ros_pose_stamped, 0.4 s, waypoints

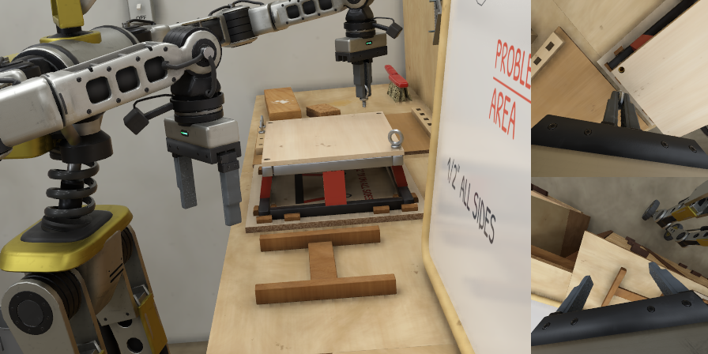R 360 -301 163, 0 0 -100, -77 64 0, 99. L 482 445 164, -1 0 -100, -64 -77 1, 7. Base. Camera 694 -1250 492, -25 93 -28, 97 23 -10
right_pose: {position: {x: 0.3602, y: -0.3009, z: 0.1627}, orientation: {x: 0.422, y: -0.906, z: 0.002, w: 0.002}}
right_gripper: {position: 0.0989}
left_pose: {position: {x: 0.4819, y: 0.4446, z: 0.1643}, orientation: {x: 0.941, y: -0.339, z: -0.005, w: 0.001}}
left_gripper: {position: 0.0067}
base: {forward: 0.0000, left: 0.0000, turn_left: 0.000}

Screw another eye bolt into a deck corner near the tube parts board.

right_pose: {position: {x: 0.3599, y: -0.3008, z: 0.1630}, orientation: {x: 0.422, y: -0.906, z: 0.001, w: 0.002}}
left_pose: {position: {x: 0.5143, y: 0.4226, z: 0.1626}, orientation: {x: 0.954, y: -0.300, z: -0.001, w: 0.001}}
left_gripper: {position: 0.0000}
